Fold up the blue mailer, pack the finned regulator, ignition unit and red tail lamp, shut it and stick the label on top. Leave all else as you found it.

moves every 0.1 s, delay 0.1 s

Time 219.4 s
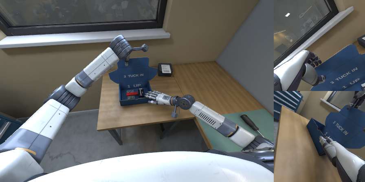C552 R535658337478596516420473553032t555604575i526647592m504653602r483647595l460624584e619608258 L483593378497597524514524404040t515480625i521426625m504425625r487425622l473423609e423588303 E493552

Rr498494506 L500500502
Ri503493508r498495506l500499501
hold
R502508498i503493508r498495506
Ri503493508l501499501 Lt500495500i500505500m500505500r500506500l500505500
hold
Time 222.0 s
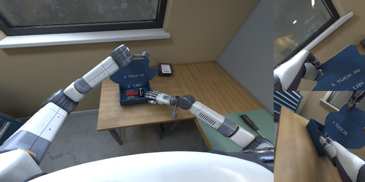C552 R534658338477596516420472553030t555604575i527643597m504653602r482645597l460623585e619608258 L483593375494592539512540409000t515462624i520449625m504448624r487448622l472446610e420592300 E493552

Rr498495505 L502512489520499502500e487516486
Ri502494506r498496505 L501514492519499502500
Rr498495505 L501516493519499502500
L501518494519499503500
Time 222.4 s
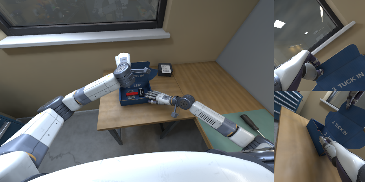C552 R534658338478596516420472553029t555604575i527643597m504653602r482646596l460623585e619608258 L484594370491578562511563423000t515461624i520449626m504447624r487447623l472445611e415598295 E493552

Ri502494507r498495505 L501520495519499503500t502481492i500511495m500503498r501505498l502506498
Ri503495506r499495505l500501499 L501521497519499502500
L501522498519500502500e497514487
Rr499495505l501500500 L501523498519500502500e499512489
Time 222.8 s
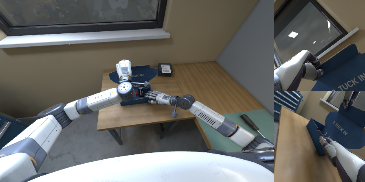C552 R534658338478596516420473553030t555604575i527644596m504653602r482645597l460623585e619608258 L484598368488558581508582443000t515460624i522448626m504447624r487447623l473446610e413604290 E493552

Rr499495506l501498501 L501523498519500502500e501511490
Rr499496505l501499501 L501526500519500502500e505512491
Rr498495505l500500499 L500528503518500502500e508511493
Rr498495505l501500500 L500532510517500502500t502482493m501504498l500499500e513510497
